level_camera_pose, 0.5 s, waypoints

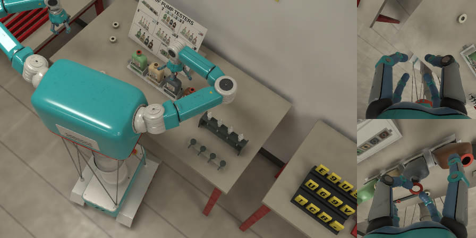R 52 1607 993, -1 100 1, -31 1 -95, 21, tips 0 -18 111, 80 0 120, 0 16 111, -82 0 119. L -497 1517 1182, -1 100 -1, 60 1 80, 50, tips 0 31 123, 32 0 123, 0 -32 123, -31 0 123. Base. Camera 1796, 4 91 42, 100 -4 0
R513902498499600501469501405021t500500500i500500500m500500500r500500500 L376879545499600499560501580050t500500500i500500500m500500500r500500500 B500500500

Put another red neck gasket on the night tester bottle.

R513904498499600501469501405006t500503498m500495497r496500497 Lm500499500r499500500
